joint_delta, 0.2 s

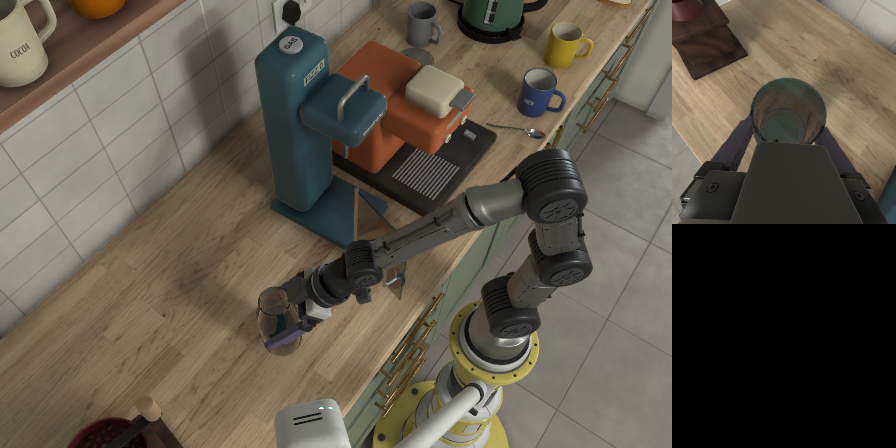R joints -43 -11 22 120 0 9 0, 309 290 121, 48 45 -75, 69 -73 0, 72. Camera -77 564 1109, 36 -42 -83, -78 -63 -1

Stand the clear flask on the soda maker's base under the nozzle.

R500489473482499555501468
